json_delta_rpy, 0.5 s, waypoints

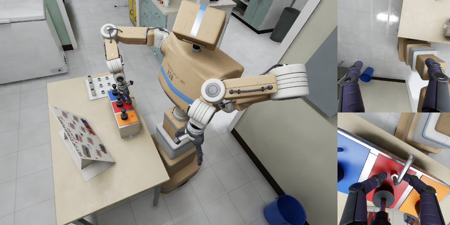R 292 -257 154, -10 4 -99, -25 97 7, 27, tips 0 -22 146, 0 22 147. L 287 333 443, 0 0 -100, 0 -100 0, 126, tips 0 74 146, 0 -74 147. Base. Camera 601 535 1093, -42 -47 -78, -82 57 10

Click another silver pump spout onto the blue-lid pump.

{"right": {"position": {"x": -3.1, "y": -22.1, "z": 60.0}, "grip": 0.23, "thumb": {"thumb_x": 0.0, "thumb_y": -1.9, "thumb_z": 0.0}, "index": {"index_x": 0.0, "index_y": 1.0, "index_z": 0.0}}, "left": {"position": {"x": -0.6, "y": 0.1, "z": 0.2}, "rotation": {"roll": -0.1, "pitch": 0.1, "yaw": 0.0}, "thumb": {"thumb_x": 0.0, "thumb_y": 0.1, "thumb_z": 0.0}}, "base": {"forward": -0.1, "left": -0.3, "turn_left": 0.0}}
